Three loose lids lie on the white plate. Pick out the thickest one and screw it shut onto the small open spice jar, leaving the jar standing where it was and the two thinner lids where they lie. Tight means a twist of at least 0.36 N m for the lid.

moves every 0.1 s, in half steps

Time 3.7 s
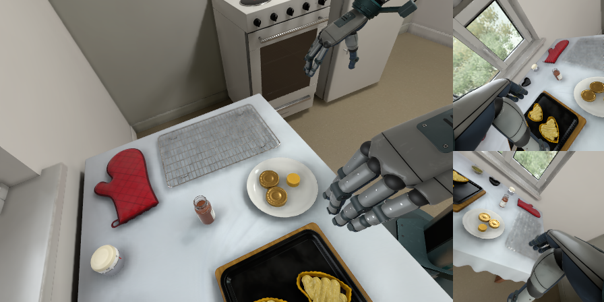C548 R557590393500600500401500488093t515490622i521603619m504605623r487605619l472601598e649506438 L536567287500600500599500511093t515510622i521397619m504395623r487394619l472398598e616561236

Rt500501500i500499500m500499500r500499500l500499500 Lt500499500i500501500m500501500r500501500l500501500
R497502496500498500500t500512500i500489503m500488500r500488500l500492504 L496502500502498501500t500495500i500504501m500505500r500505500l500503502
R494506490500496500500 L492508498507496504500
R489510481500492500500t500511500m500489500r500489500 L483516498512492508500t500495500m500505500r500505500
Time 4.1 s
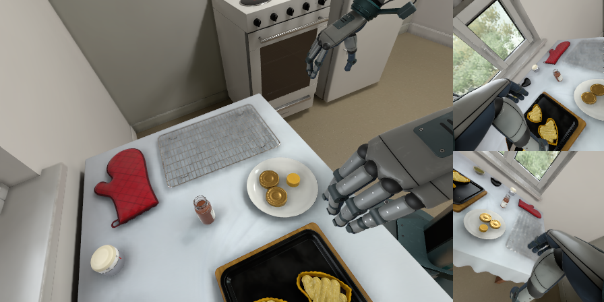C548 R556591392500600500401500486079t515500622i521594622m504595623r488595620l472595602e648506438 L535568287498600503599501514091t515505622i521400620m504399623r488399620l472401600e617561236

R485514472500488500500t500511500i500492502m500489500r500490499l501495502 L473522495518486513500t500496500m500504500r500503500l500502501
R479520465500484500500t500511500i500489501m500488500r500489500l501494502 L467528495521482515500l500502501
R474524458500480500500t500510500m500490500r500490500 L465530494523482516500t500499500i500497499m500501500r500501500
R472528453500476500500i500495500m500495500r500495500l500495502 L464532495524482519500t500490501i500502501m500503500
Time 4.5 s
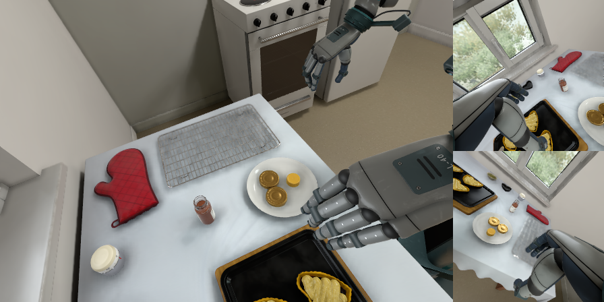C548 R551595384501600500404501473056t515512622i521583623m504582623r488583620l472589604e641510436 L527574287486597518596509527087t515503622i521399620m504402623r488402620l472403601e622563235

R471530452500476500500t500499500i500501500m500499500r500498500l500494502 L462532495524480519500t500499500i500501501m500501500
R471528452499476502500t501508499i500493500m500496499r500499500e450540497 L463532493524480519500t500501500m500499500
R471526450499478502500t500499500i500498500m500499500l500499500e451542495 L465532494525482517500i500502501m500499500
R471528450500476500500t500504499i500497500m500498500l500499500 L464532495525480517500m500499500
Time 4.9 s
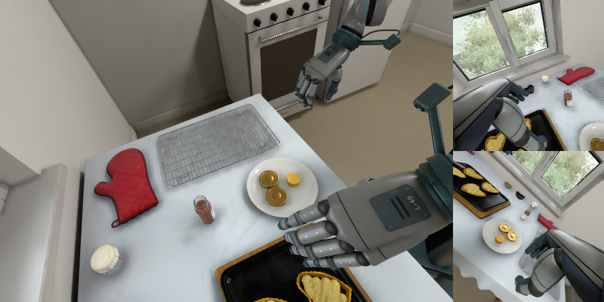C548 R545602373500600500410500457049t515515622i521579623m504580623r488582620l472584606e630518435 L519581286470590532590515542085t515502622i521402621m504402623r488402620l472403601e626566234

R471528452500476500500t501518496i499490499m500495499 L464532495524480519500
R469530451499476502500t500499500i500501500m500501500 L464534495524480519500
R471528450499478502500 L466534496525482517500
R471528450500478500500 L466532496525482517500
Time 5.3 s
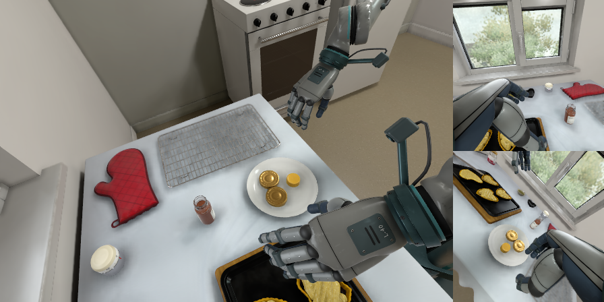C548 R538608363500600500419500442048t515517622i521579623m504580623r488581620l472583606e620528432 L510588286454578542581516557084t515502622i521403621m504402623r488402620l472403601e627568234

R471528450500476500500 L464532495524480519500
R471528452499476502500 L463534497524480519500
R471530454497478501500 L463534497525480517500
R474534453498478499500e465572471 L463534497525480517500
